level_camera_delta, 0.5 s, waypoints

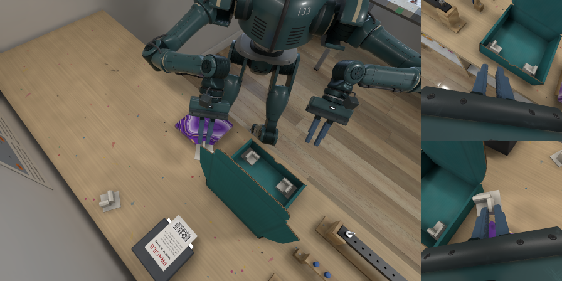R 11 583 320, -11 76 -63, -99 -11 5, 12. L 340 571 320, -29 70 -65, -91 0 40, 16. Base. Camera 710, 5 88 48, 100 -5 0

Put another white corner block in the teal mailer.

R585503428498566506497 L500500500500500500500 B500500499
